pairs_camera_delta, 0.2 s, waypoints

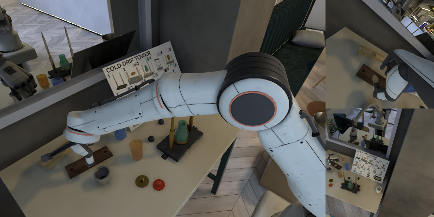R -296 179 781, 3 75 67, -62 -51 60, 36, tips 21 27 164, 22 106 165, 9 62 105, -14 57 94, -31 56 84. Base. Camera 689, 2 -77 -64

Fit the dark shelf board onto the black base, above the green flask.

position x=-1 y=+1 z=+0 rotation rx=+0.0 ry=-0.3 rz=+0.1 thumb thumb_x=+0 thumb_y=+0 thumb_z=+0 index index_x=+0 index_y=+0 index_z=+0 middle middle_x=+0 middle_y=+0 middle_z=+0 ring ring_x=+0 ring_y=+0 ring_z=-1 little little_x=+0 little_y=+0 little_z=+0 | base forward=+0 left=+0 turn_left=+0.0
